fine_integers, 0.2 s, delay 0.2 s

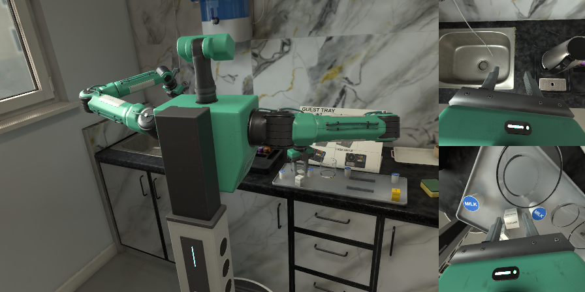R 447 -247 45, 1 0 -100, 67 -75 1, 46. L 581 432 345, 59 -1 -81, -22 -96 -15, 56. Base. Camera -943 -517 804, 83 40 -39, 40 -91 -10
44733,-24691,4476,29291,11159,90,4589,58116,43159,34491,-28918,3975,-9390,5641,0,0,0

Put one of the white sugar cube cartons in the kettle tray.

44711,-24674,4454,29289,11157,54,2589,58113,43172,34488,-28911,3978,-9386,5641,-2,-8,-2
